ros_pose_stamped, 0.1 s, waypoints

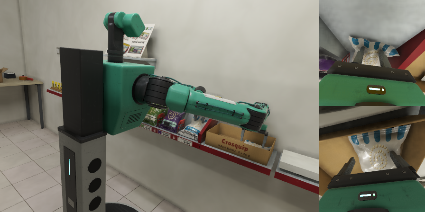R 657 -544 22, -11 0 -99, -1 -100 0, 110. L 647 -192 68, 27 0 -96, 1 -100 0, 44. Base. Camera -554 -712 496, 78 57 -26, 60 -79 8
right_pose: {position: {x: 0.6568, y: -0.5438, z: 0.0218}, orientation: {x: 0.998, y: -0.003, z: -0.056, w: 0.002}}
right_gripper: {position: 0.1098}
left_pose: {position: {x: 0.6467, y: -0.1925, z: 0.0683}, orientation: {x: -0.991, y: -0.006, z: -0.136, w: 0.001}}
left_gripper: {position: 0.0443}
base: {forward: 0.0000, left: 0.0000, turn_left: 0.000}

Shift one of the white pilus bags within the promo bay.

right_pose: {position: {x: 0.6578, y: -0.5438, z: 0.0007}, orientation: {x: 0.999, y: 0.001, z: -0.053, w: -0.003}}
right_gripper: {position: 0.1100}
left_pose: {position: {x: 0.6566, y: -0.1913, z: 0.0709}, orientation: {x: -0.991, y: -0.005, z: -0.132, w: 0.000}}
left_gripper: {position: 0.0445}
